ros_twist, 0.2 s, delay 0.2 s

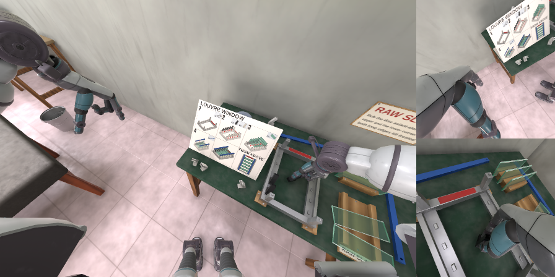R 366 -449 49, -1 43 -90, 1 -90 -43, 0, tips 22 43 153, 26 69 155, 9 55 79. L 445 371 365, -37 20 -91, -80 43 42, 85, tips 22 14 152, 22 -130 153, 9 -54 93. Base. Head 0 54. Camera 115 0 728, 58 0 -81, 0 -100 0

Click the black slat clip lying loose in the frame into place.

right_twist: {linear: {x: 0.028, y: 0.051, z: 0.044}, angular: {x: 0.00, y: -0.01, z: 0.61}}
right_gripper: {position: 0.000}
right_thumb: {thumb_x: 0.000, thumb_y: 0.000, thumb_z: 0.000}
right_index: {index_x: 0.000, index_y: 0.000, index_z: 0.000}
right_middle: {middle_x: 0.000, middle_y: 0.000, middle_z: 0.000}
left_twist: {linear: {x: 0.000, y: 0.000, z: 0.000}, angular: {x: 0.00, y: 0.00, z: 0.00}}
left_gripper: {position: 0.085}
left_thumb: {thumb_x: 0.000, thumb_y: 0.000, thumb_z: 0.000}
left_index: {index_x: 0.000, index_y: 0.000, index_z: 0.000}
left_middle: {middle_x: 0.000, middle_y: 0.000, middle_z: 0.000}
cmd_vel: {linear: {x: 0.000, y: 0.000}, angular: {z: 0.00}}
head: {pan: 0.00, tilt: 0.00}
